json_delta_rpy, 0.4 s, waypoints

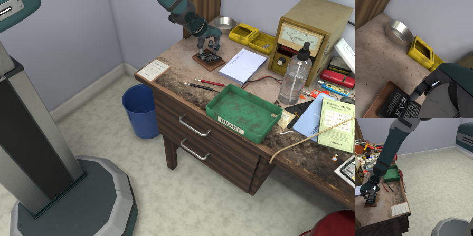R 271 651 31, 4 -1 -100, 28 96 0, 25, tips 15 18 124, 15 71 125, 6 45 63. Camera 768 -56 685, -45 46 -76, 75 66 -5

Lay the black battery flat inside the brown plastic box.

{"arm": {"position": {"x": -0.7, "y": -0.1, "z": -11.4}, "rotation": {"roll": 0.0, "pitch": 0.0, "yaw": -0.5}, "grip": 0.10, "thumb": {"thumb_x": 1.0, "thumb_y": 15.2, "thumb_z": -3.0}, "index": {"index_x": 1.6, "index_y": -14.8, "index_z": -3.9}, "middle": {"middle_x": 0.0, "middle_y": 0.0, "middle_z": -0.1}}}
